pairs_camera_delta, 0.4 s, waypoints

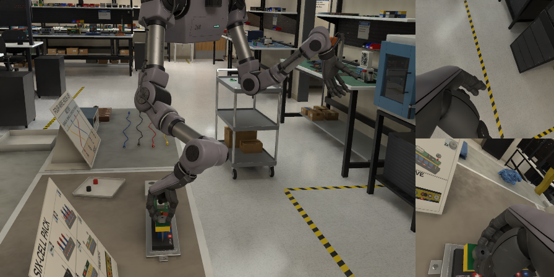R -125 218 1237, -2 96 29, -94 -11 32, 19, tips 14 30 124, 22 65 125, 5 63 125, -12 43 55, -28 40 51. L 559 -215 1749, 64 71 -30, 4 -42 -91, 96, tips 15 12 123, 26 -105 124, 5 -106 125, -16 -106 122, -40 -102 103. Base. Camera 672, 2 -96 -29

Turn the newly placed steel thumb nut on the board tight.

R: position x=+0 y=+0 z=-2 rotation rx=-0.1 ry=+4.3 rz=+1.3 grip=-14 thumb thumb_x=+5 thumb_y=+17 thumb_z=-5 index index_x=-1 index_y=-8 index_z=-2 middle middle_x=+0 middle_y=-6 middle_z=-2 ring ring_x=+0 ring_y=+0 ring_z=+0 little little_x=+0 little_y=+0 little_z=+0 | L: position x=+0 y=+0 z=+0 rotation rx=+0.1 ry=-0.1 rz=+0.0 thumb thumb_x=+0 thumb_y=+0 thumb_z=+0 | base forward=+0 left=+0 turn_left=+0.0
